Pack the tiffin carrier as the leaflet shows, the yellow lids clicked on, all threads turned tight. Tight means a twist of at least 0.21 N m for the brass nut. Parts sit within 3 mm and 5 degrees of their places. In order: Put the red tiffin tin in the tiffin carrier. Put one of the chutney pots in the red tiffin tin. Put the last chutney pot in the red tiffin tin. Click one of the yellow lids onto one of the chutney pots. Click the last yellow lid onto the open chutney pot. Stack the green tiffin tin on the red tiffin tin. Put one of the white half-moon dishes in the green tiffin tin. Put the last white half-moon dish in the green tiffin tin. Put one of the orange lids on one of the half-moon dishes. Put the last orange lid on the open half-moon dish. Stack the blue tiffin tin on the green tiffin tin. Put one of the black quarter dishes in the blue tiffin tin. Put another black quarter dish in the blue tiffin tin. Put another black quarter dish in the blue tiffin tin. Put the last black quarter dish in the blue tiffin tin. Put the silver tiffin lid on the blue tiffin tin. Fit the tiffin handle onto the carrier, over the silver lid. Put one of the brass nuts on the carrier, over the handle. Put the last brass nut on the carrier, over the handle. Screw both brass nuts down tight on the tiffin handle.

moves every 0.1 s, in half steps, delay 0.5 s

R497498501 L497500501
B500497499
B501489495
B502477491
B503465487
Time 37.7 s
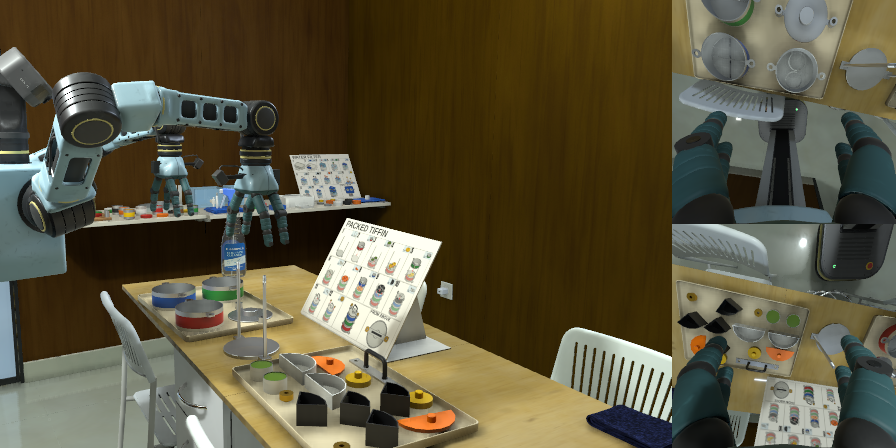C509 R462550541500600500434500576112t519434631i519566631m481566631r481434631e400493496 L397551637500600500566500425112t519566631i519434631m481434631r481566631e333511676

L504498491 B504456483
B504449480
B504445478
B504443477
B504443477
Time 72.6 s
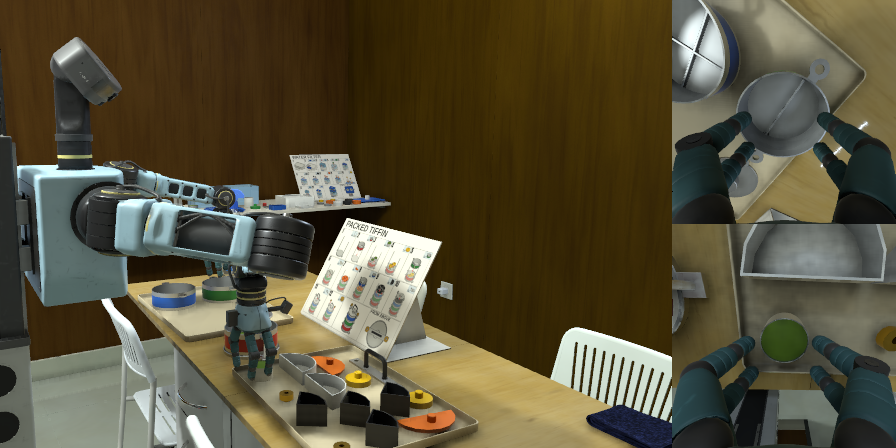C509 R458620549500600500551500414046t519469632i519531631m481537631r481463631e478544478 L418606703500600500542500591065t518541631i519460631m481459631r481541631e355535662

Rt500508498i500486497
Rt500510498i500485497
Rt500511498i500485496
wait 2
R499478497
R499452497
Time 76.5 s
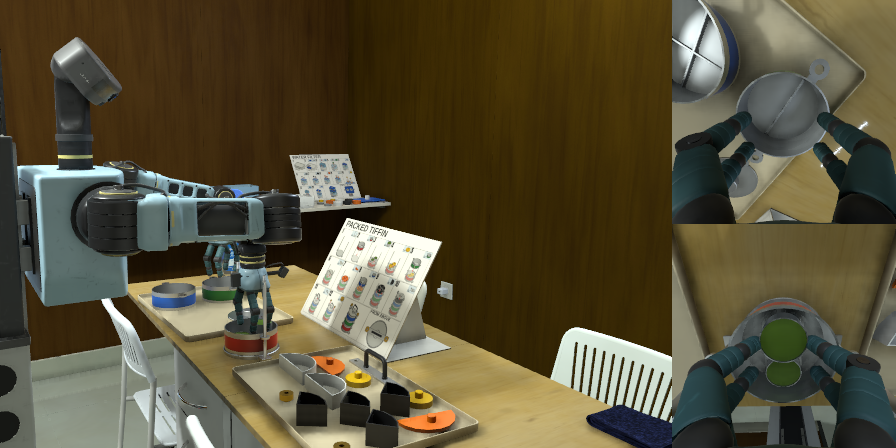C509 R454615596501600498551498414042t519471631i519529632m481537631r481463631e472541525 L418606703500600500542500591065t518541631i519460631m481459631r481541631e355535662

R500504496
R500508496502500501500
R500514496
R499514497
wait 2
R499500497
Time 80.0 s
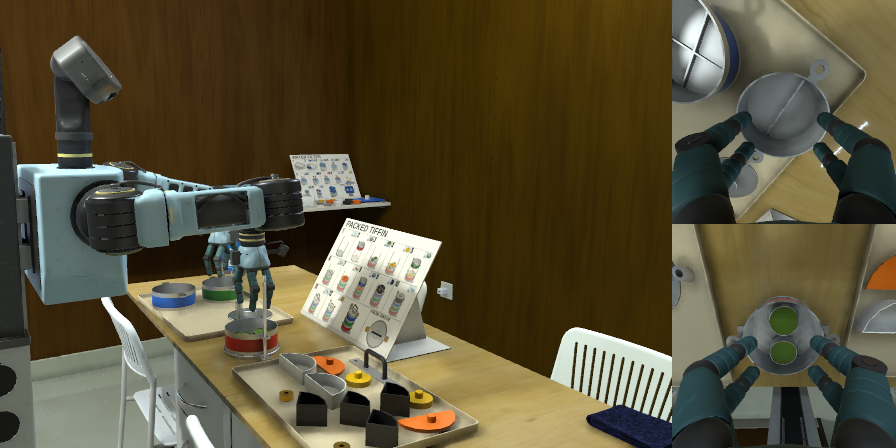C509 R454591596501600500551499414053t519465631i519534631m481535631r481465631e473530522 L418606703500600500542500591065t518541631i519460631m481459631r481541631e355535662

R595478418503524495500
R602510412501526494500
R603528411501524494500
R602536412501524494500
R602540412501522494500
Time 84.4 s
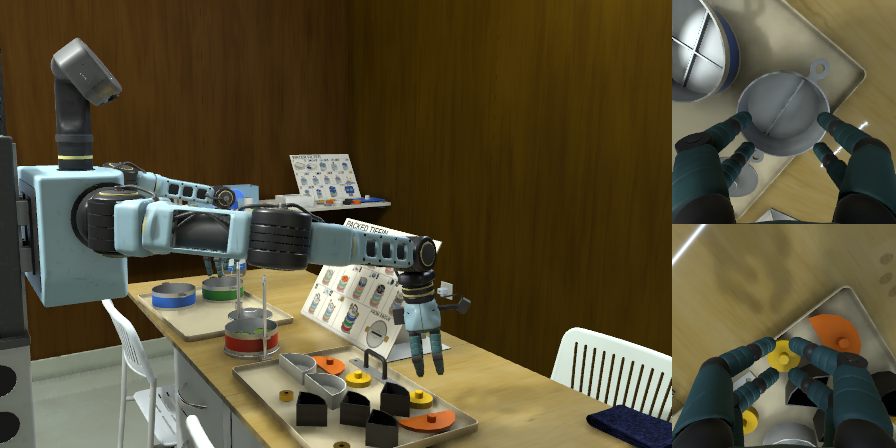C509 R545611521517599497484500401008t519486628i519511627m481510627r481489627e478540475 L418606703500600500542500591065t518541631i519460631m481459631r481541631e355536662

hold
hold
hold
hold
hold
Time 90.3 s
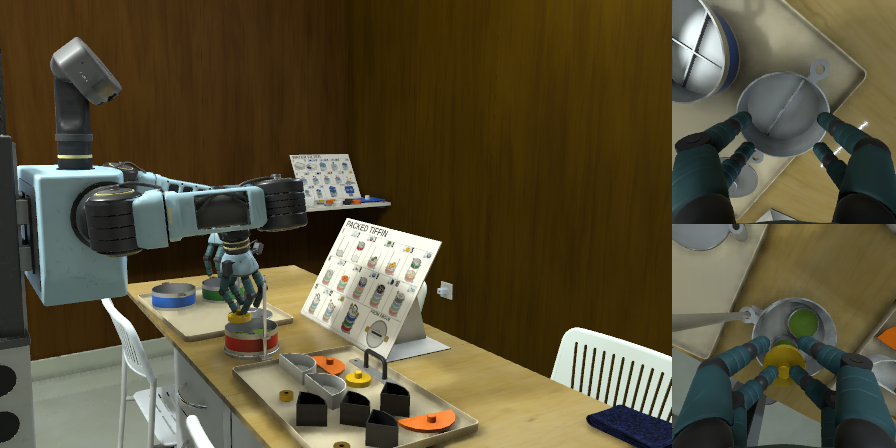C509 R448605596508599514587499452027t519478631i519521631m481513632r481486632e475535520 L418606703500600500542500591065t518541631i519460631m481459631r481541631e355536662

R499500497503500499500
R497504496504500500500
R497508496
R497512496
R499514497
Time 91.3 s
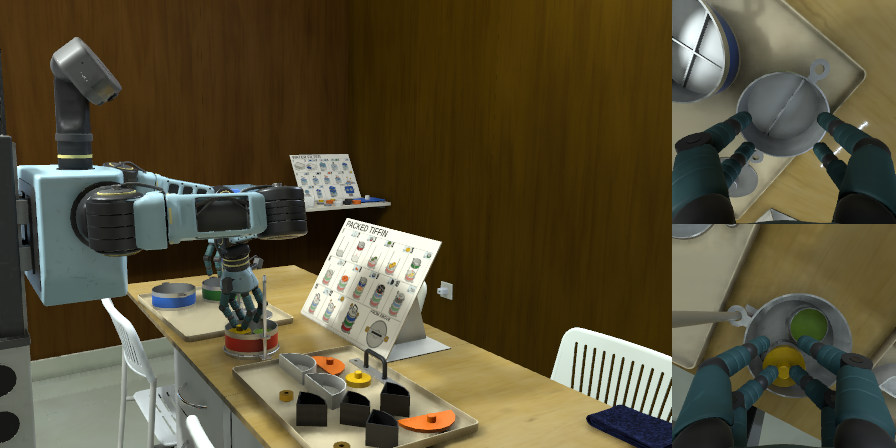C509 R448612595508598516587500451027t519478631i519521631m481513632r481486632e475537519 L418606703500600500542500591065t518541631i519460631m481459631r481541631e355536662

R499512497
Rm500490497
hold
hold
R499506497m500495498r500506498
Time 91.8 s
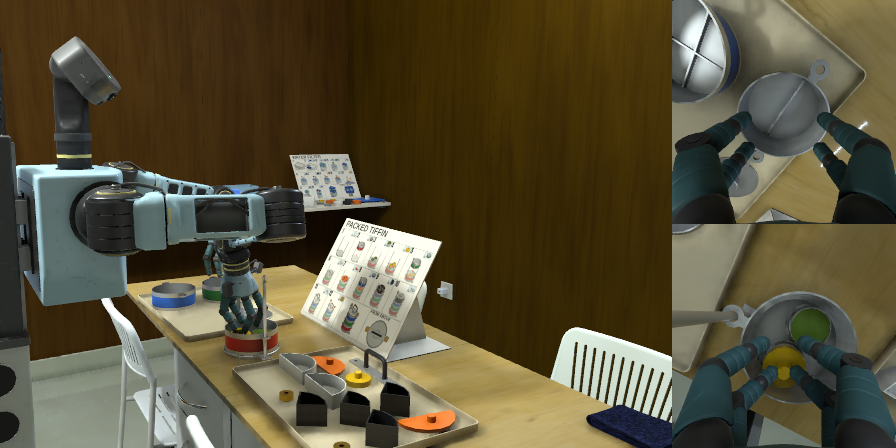C509 R448613595508598516587500452027t519478631i519521631m481513632r481487632e475538520 L418606703500600500542500591065t518541631i519460631m481459631r481541631e355536662

R498500499m500499500r500499500
R498498499t500498500i500502500m500502500r500498500
Rt500499500i500501500m500503500r500497500
Rt500501500i500499500m500502500
Ri500499500
Rt500501500
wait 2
R499476497
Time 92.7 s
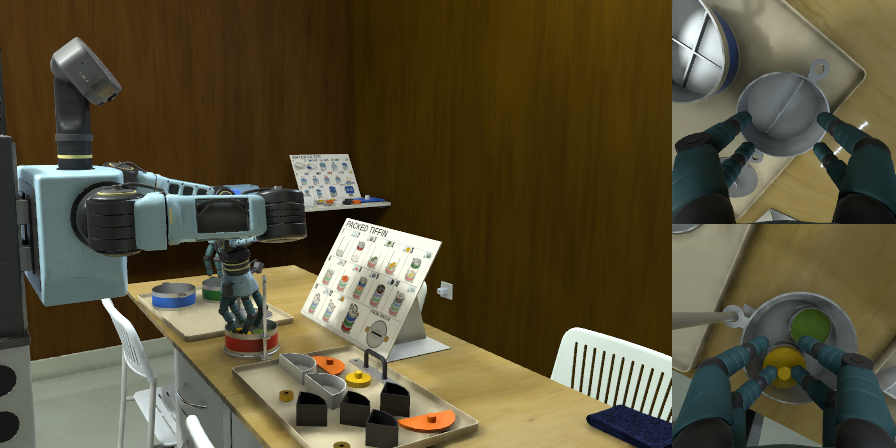C509 R448613596508598516587500451029t519477631i519522631m481516632r481484632e475538520 L418606703500600500542500591065t518541631i519460631m481459631r481541631e355536662

R499450497
R499412497
R500384496m500506500r500494500
R502364496
R506358492m500504499r500496499
R520362483
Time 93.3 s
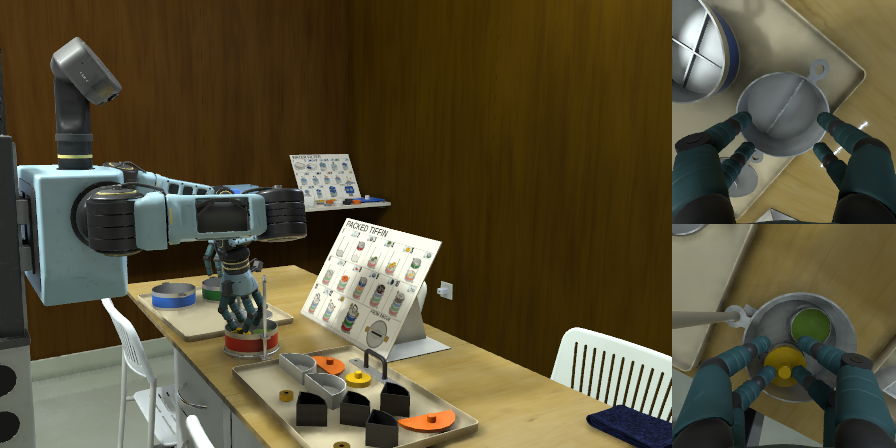C509 R448609596508598516587501451027t519479631i519521631m481516632r481483632e475536519 L418606703500600500542500591065t518541631i519460631m481459631r481541631e355536662

R538370468500502500500
R565396450503512499500
R588426432506522496500
R605464420507530495500
R614492414505530494500
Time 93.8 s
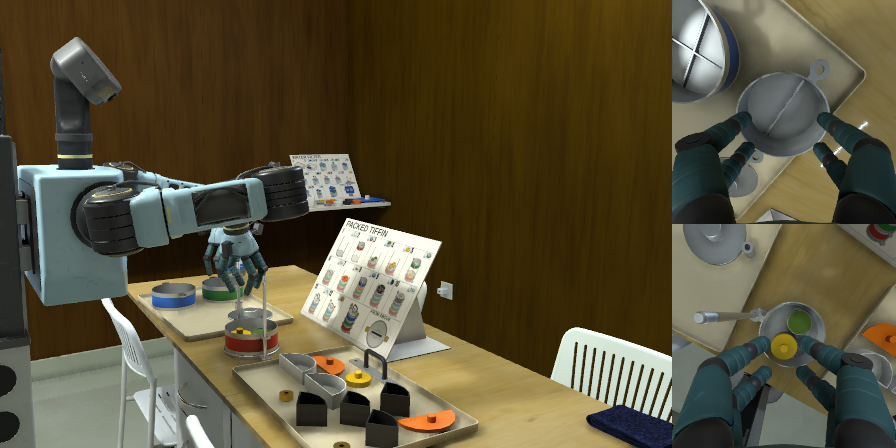C509 R450581594508598517587501452027t519479631i519521631m481521631r481478631e475525515 L418606703500600500542500591065t518541631i519460631m481459631r481541631e355536662

R617510413505530494500
R617520413505528494500
R615524412505526494500
R615526412504526493500
R615526412504526493500e487516420
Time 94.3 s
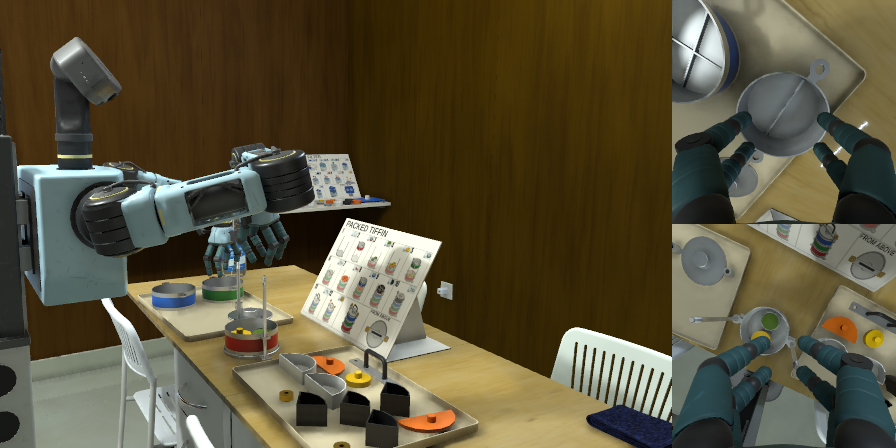C509 R469570581514597519579501438027t519479631i519521631m481521631r481478631e478521497 L418606703500600500542500591065t518541631i519460631m481459631r481541631e355536662

R615528412504528493500e485518428
R611540417504530491500e485524437
R604556422504530491500e486528448
R589578433504524493500
R572592446503516495500
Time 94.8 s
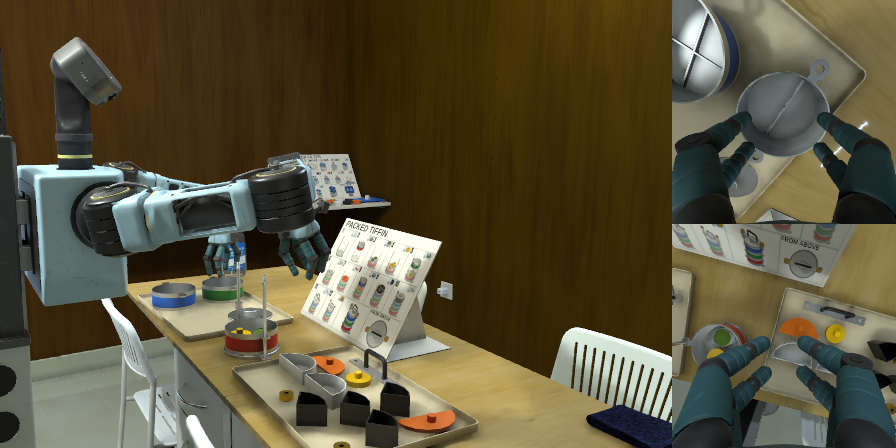C509 R494575563521596520566501425027t519479631i519521631m481521631r481478631e478526478 L418606703500600500542500591065t518541631i519460631m481459631r481541631e355536662

R551606461
R533612474
R517602484
R506582492499500497500
R501550498
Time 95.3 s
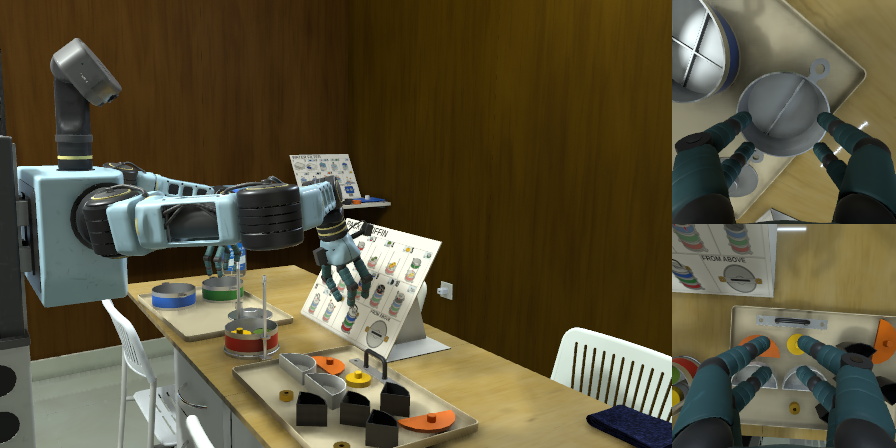C509 R513589549528594518552501415027t519479631i519521631m481521631r481478631e475532467 L418606703500600500542500591065t518541631i519460631m481459631r481541631e355536662

R498526499
hold
hold
R498498499
hold
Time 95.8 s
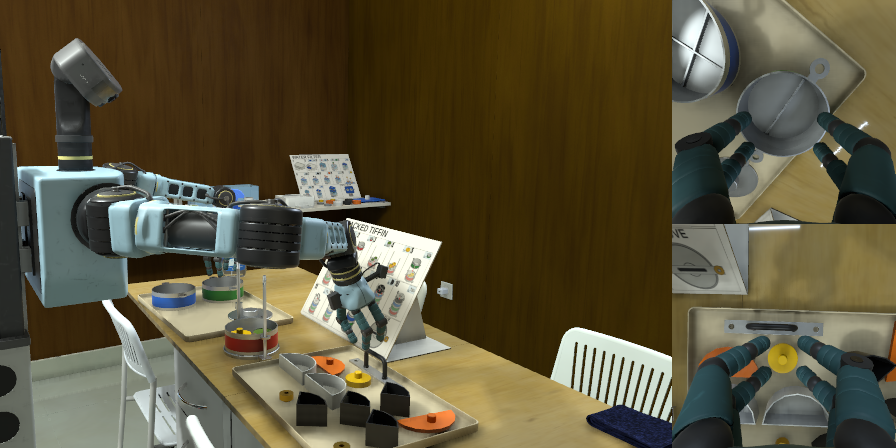C509 R517606547529594517551500414027t519479631i519521631m481521631r481478631e475538466 L418606703500600500542500591065t518541631i519460631m481459631r481541631e355536662

R497504501
R496516503
R496534503
R499552502
R497558501
R498552499
R496536498
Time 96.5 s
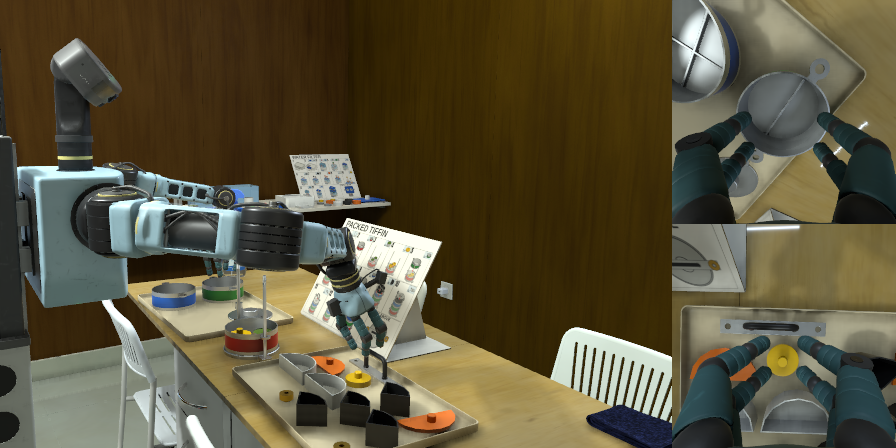C509 R516608547530594517551500414027t519479631i519521631m481521631r481478631e475539467 L418606703500600500542500591065t518541631i519460631m481459631r481541631e355536662

hold
hold
hold
hold
R501500498
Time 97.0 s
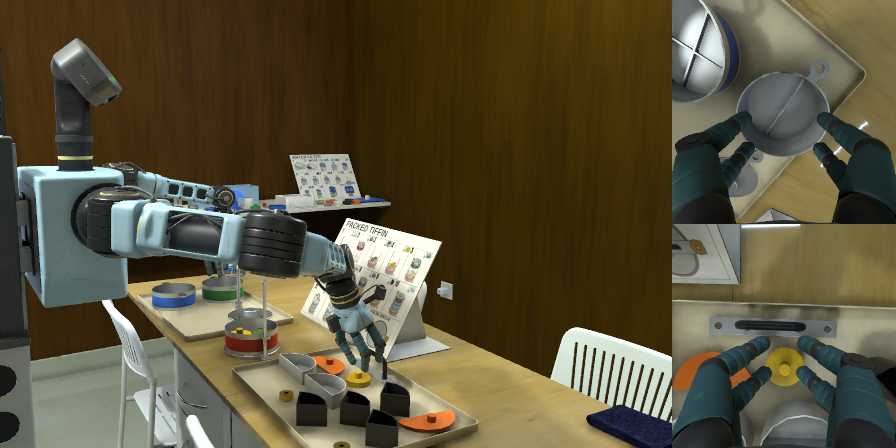C509 R516617547529594517551500414027t519479631i519521631m481521631r481478631e476542469 L418606703500600500542500591065t518541631i519460631m481459631r481541631e355536662

R501502498
hold
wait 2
Rt500490500i500510500m500493500r500508500
Rt500486500i500513500m500490500r500510500
Rt500488500i500513500m500489499r500511499
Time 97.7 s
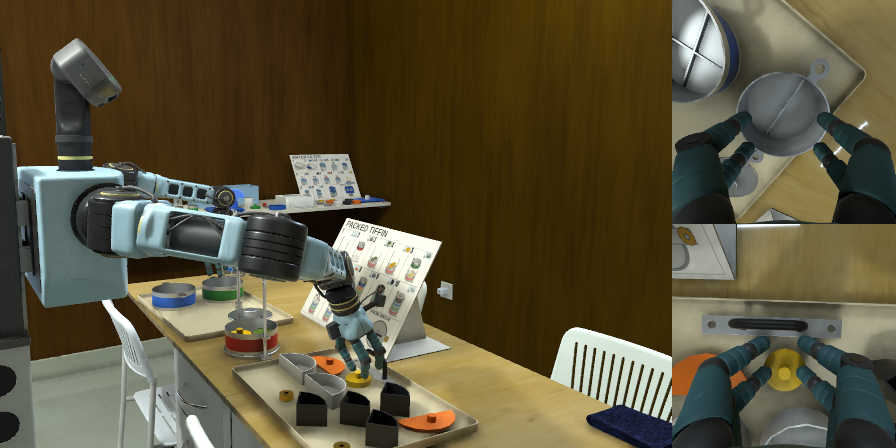C509 R516619547530594517551500414027t519479631i519521631m481521631r481478631e476543469 L418606703500600500542500591065t518541631i519460631m481459631r481541631e355536662

Rm500489498r500511498
Rm500488497r500512497
Rm500488497r500512497
hold
Rm500488496r500512496
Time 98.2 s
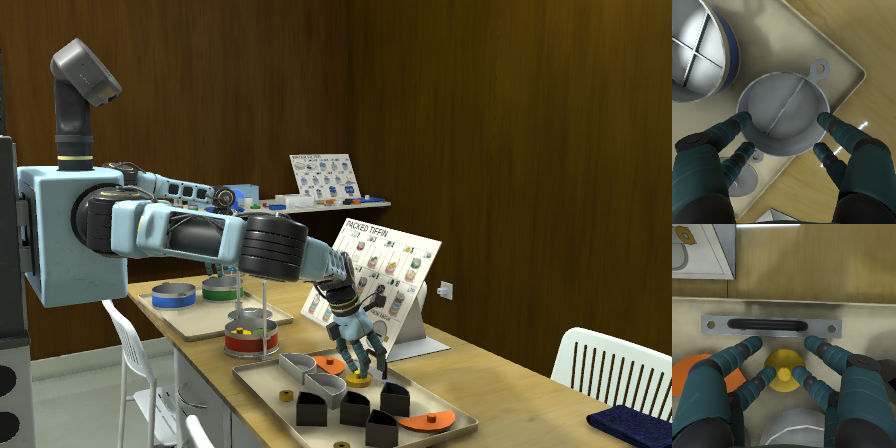C509 R516619547530594517551500414052t519466631i519533631m481514631r481486631e476543469 L418606703500600500542500591065t518541631i519460631m481459631r481541631e355536662

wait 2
R499480497e500488500
R498456499e500476496
R488426510e500468496
R472412524
R447414547
R428426569
R414440582
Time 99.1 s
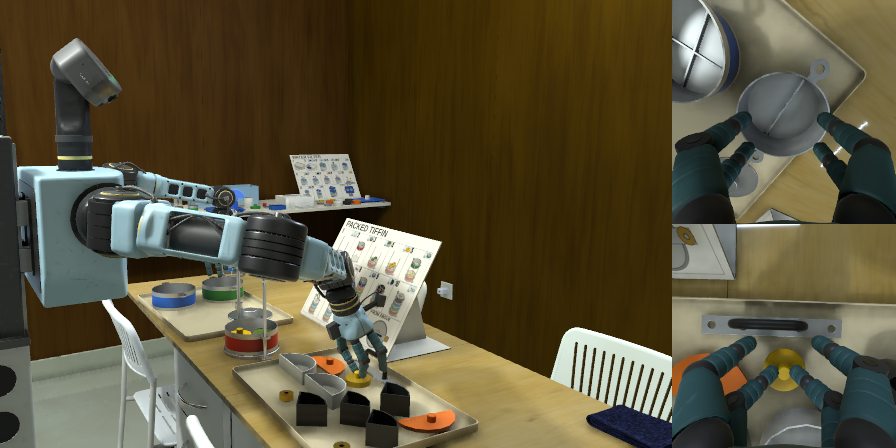C509 R517617547530594518551500414055t519465631i519536631m481513632r481486632e476541469 L418606703500600500542500591065t518541631i519460631m481459631r481541631e355536662

R410444587
R407446588
R407444588
R404444589
R404446589e504470596
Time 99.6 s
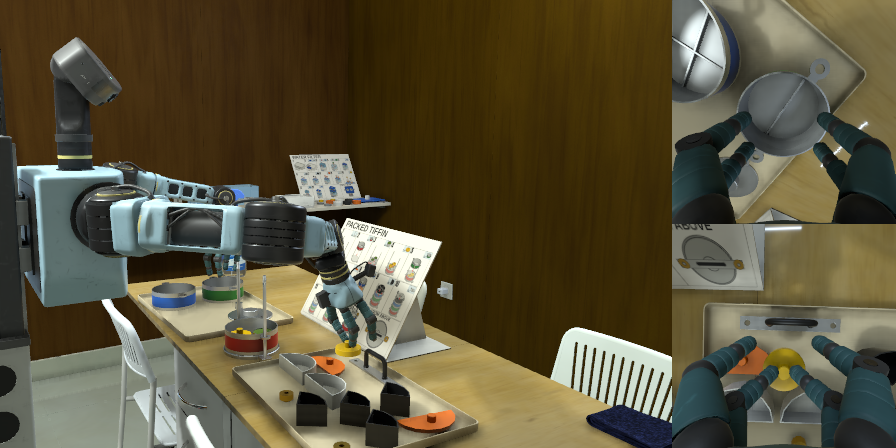C509 R506601558530594517551500414055t519465631i519536631m481513632r481486632e477536473 L418606703500600500542500591065t518541631i519460631m481459631r481541631e355536662

R406446589e496466601
R407446588
R407446588
R408454586
R416486579
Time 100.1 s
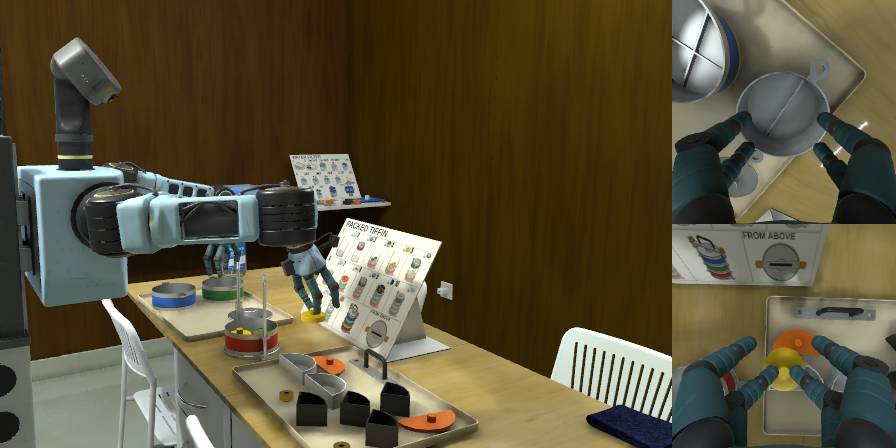C509 R487589576530594517551499414055t519465631i519536631m481513632r481486632e480531491 L418606703500600500542500591065t518541631i519460631m481459631r481541631e355536662

R429526565
R453568541
R477596520
R491612504
R496614498
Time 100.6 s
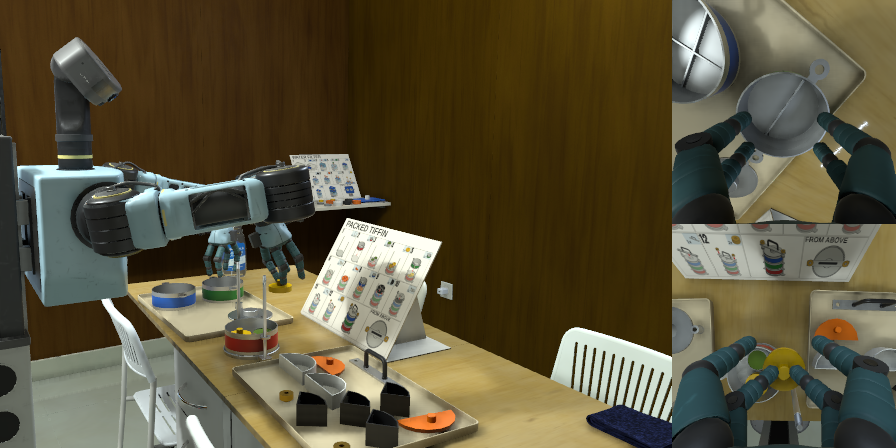C509 R468580595530594517551499414055t519465631i519536631m481513632r481486632e476525513 L418606703500600500542500591065t518541631i519460631m481459631r481541631e355536662

R497598496
R500578496
R500546496
R499522497
R499506497
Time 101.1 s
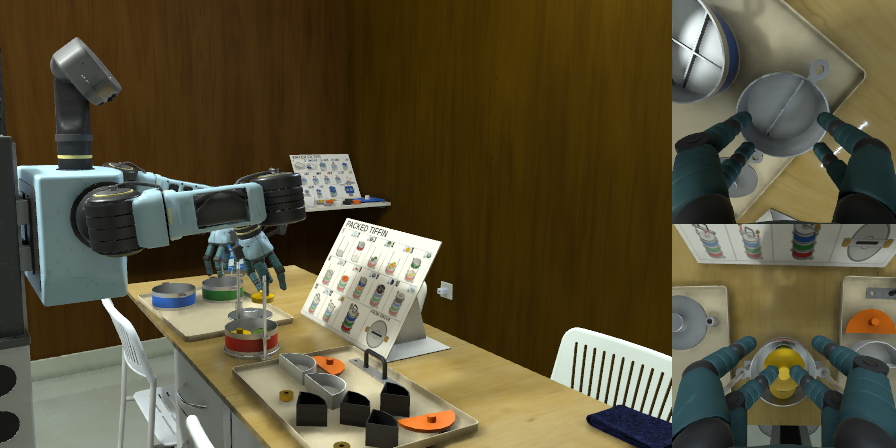C509 R462596601530594517551499414055t519465631i519536631m481513632r481486632e474534521 L418606703500600500542500591065t518541631i519460631m481459631r481541631e355536662

hold
hold
R499502497
R499504497501500498500
R499508497
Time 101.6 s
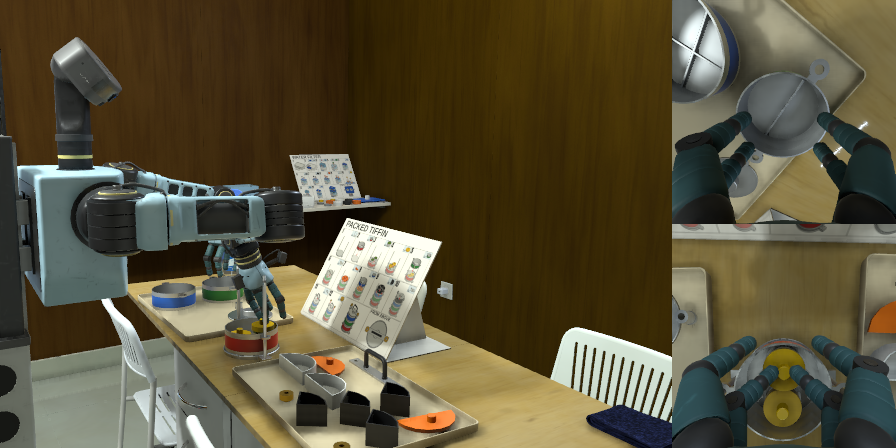C509 R462609601530594517551499414055t519465631i519536631m481513632r481486632e474539522 L418606703500600500542500591065t518541631i519460631m481459631r481541631e355536662

R499510497
R499514497
R499516497
R499518497
R499518497
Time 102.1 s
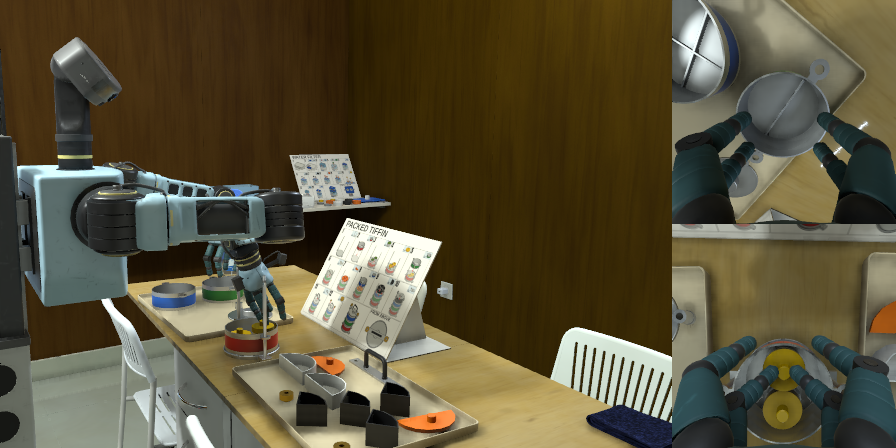C509 R462610601530594517551499414055t519465631i519536631m481513632r481486632e474539522 L418606703500600500542500591065t518541631i519460631m481459631r481541631e355536662

R499516497
hold
hold
R499518497m500490497
R499520497
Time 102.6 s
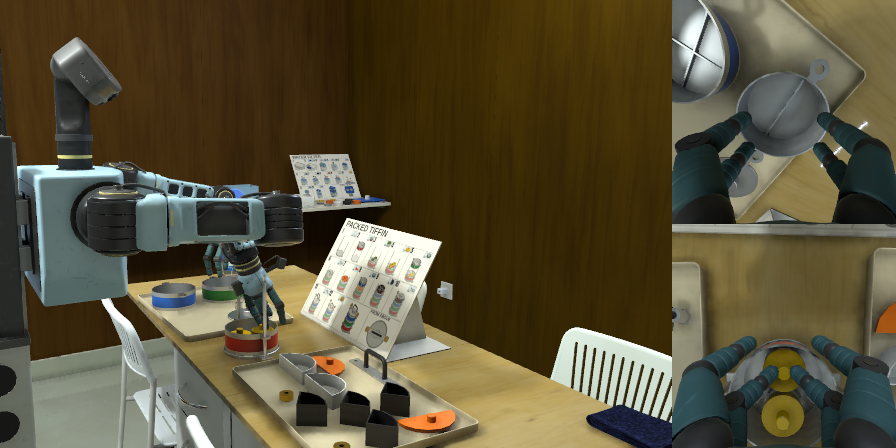C509 R462612601531594518551500414055t519465631i519536631m481514632r481487632e473540522 L418606703500600500542500591065t518541631i519460631m481459631r481541631e355536662

hold
hold
R499508497m500492498r500508497
R499500497m500497499r500503499
R499498497t500499500i500501500m500501500r500499500
Rt500496500i500504500m500503500r500497500
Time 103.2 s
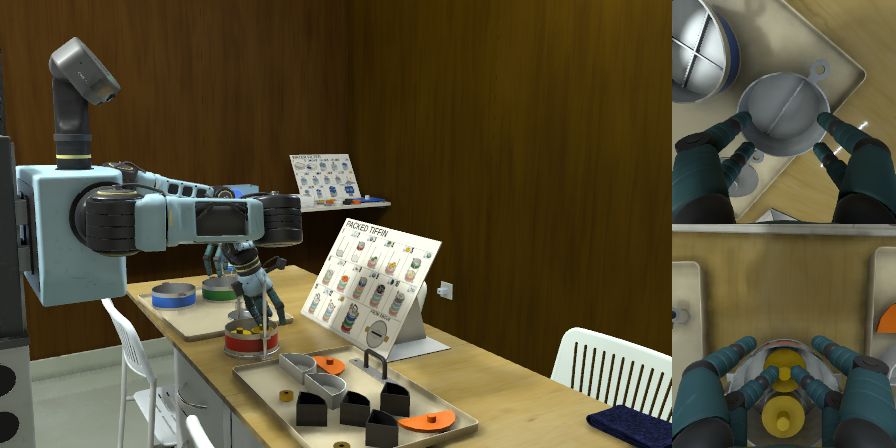C509 R462613601530594517551499414055t519465631i519536631m481514632r481488631e473541523 L418606703500600500542500591065t518541631i519460631m481459631r481541631e355536662

Rt500494500i500506500m500505500r500495500
Rt500496500i500504500m500519499r500481499
Rt500501500i500499500m500522499r500479500
Rt500505500i500495500m500515499r500484499
Rm500505499
Rr500497500
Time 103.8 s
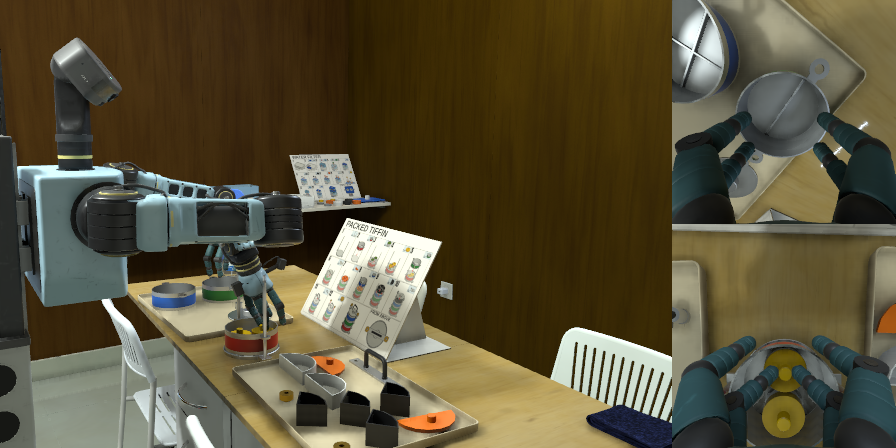C509 R462612601530594517551499414061t519461631i519539631m481517632r481485632e473541523 L418606703500600500542500591065t518541631i519460631m481459631r481541631e355536662

Rr500499500
hold
hold
hold
hold
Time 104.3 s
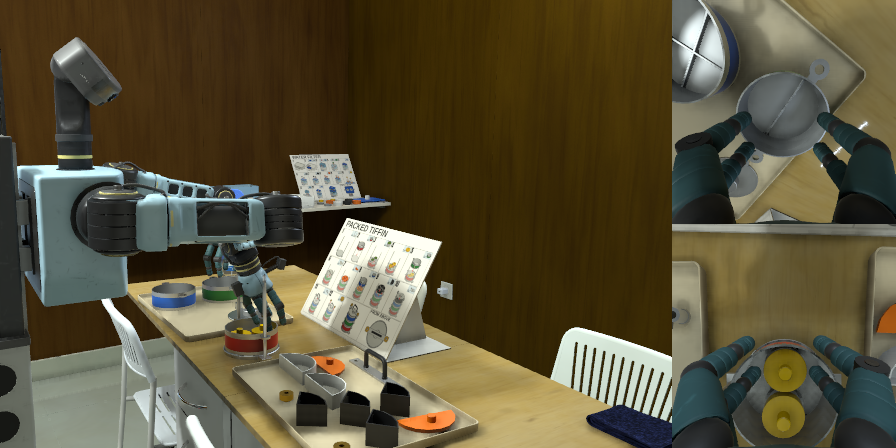C509 R462612601530594517551499414056t519464631i519536631m481535631r481465631e473541523 L418606703500600500542500591065t518541631i519460631m481459631r481541631e355536662

hold
R500478496 L497520496
R500450496 L498540495
R501412498 L498556495
R498384499 L498556495
R500364496 L497540496
R501358489
R507360472500502500500 L499506497
R512372454500508500500
R515404452499538502500e499450475
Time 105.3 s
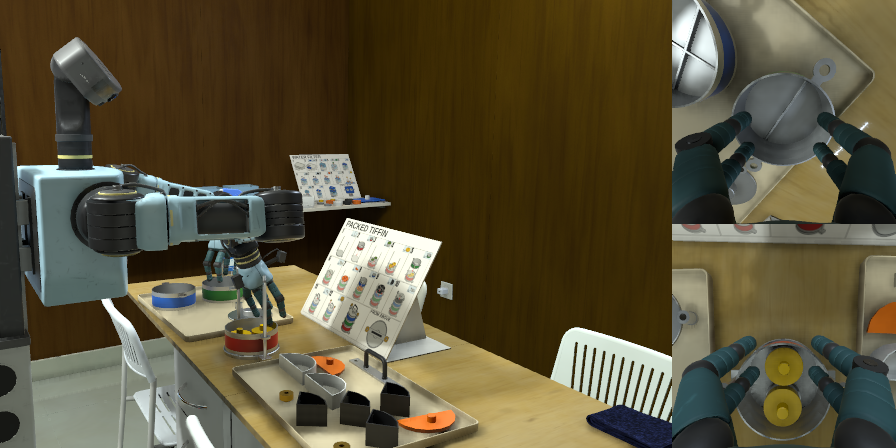C509 R462603601531594518551500414055t519465631i519535631m481535631r481465631e474535521 L418612703500600500542500591065t518541631i519460631m481459631r481541631e356539661

R513440455497572505500e490462502
R513466462498600508500
R512480463498612508500
R513486460501616507500e489486517
R513490455501616507500e490476506
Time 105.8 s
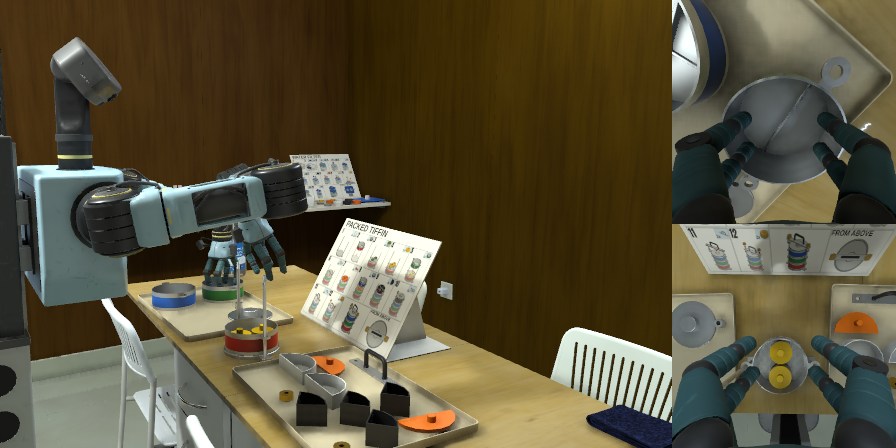C509 R463576596531593517549500413055t519465631i519535631m481535631r481465631e475523515 L418617703500600500542500591065t518541631i519460631m481459631r481541631e357540661

R516494450502614505500e493470496
R518498446504614506500e496468487
R519502445504614506500e502478474
R520506443506616505500
R521510441506616505500
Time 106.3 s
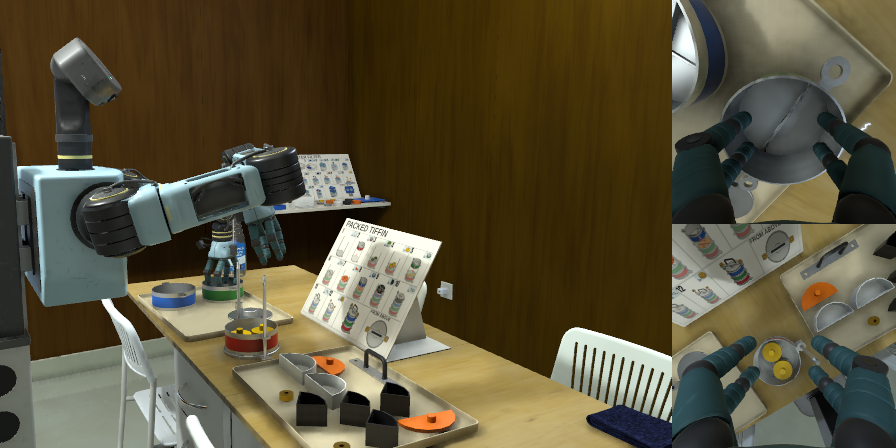C509 R466569587529595492472500404055t519465631i519535631m481535631r481465631e473518518 L418617703500600500542500591065t518541631i519460631m481459631r481541631e357540661

R521512441505614503500
R519516440506614501500
R517518444506614501500
R515520447507614499500
R516522450507614499500
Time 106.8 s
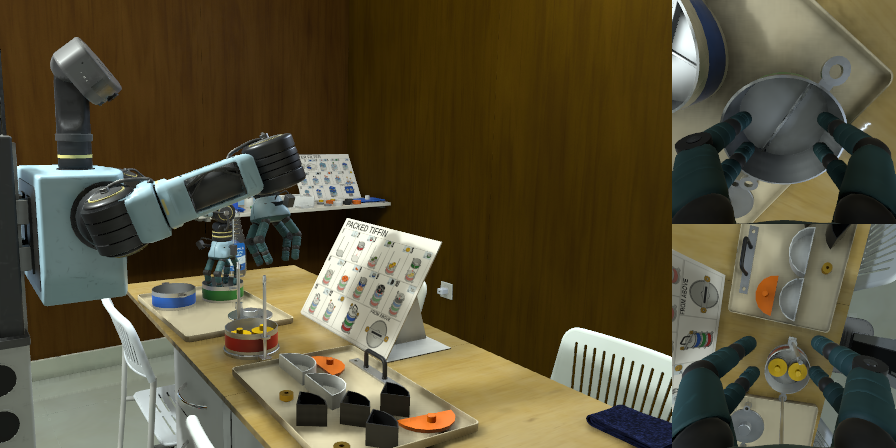C509 R470570576511597478411500455055t519465631i519535631m481535631r481465631e474514511 L418617703500600500542500591065t518541631i519460631m481459631r481541631e357540661

R514526453506614496500
R513530455506612496500
R512538454504602497500e502512434
R513550453504584497500e500514437
R514572453503556499500
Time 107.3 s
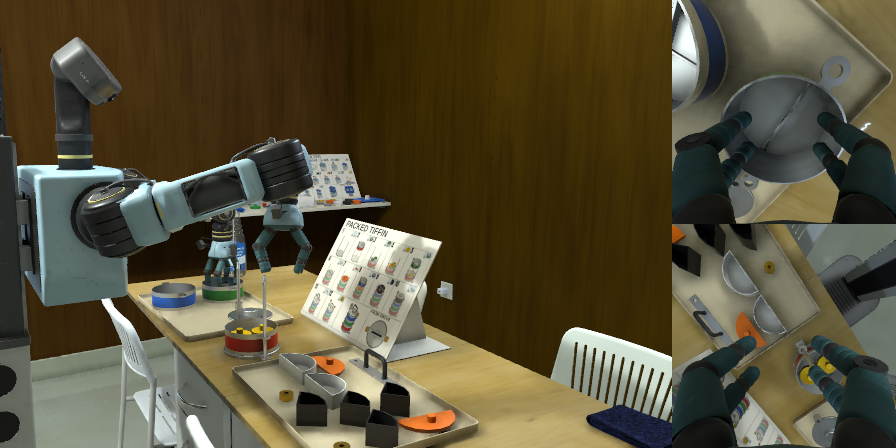C509 R473574565494598482406500535055t519465631i519535631m481535631r481465631e477517498 L418617703500600500542500591065t518541631i519460631m481459631r481541631e357540661

R513594457
R509612469 L499498497
R504618479
R501604489
R498582495
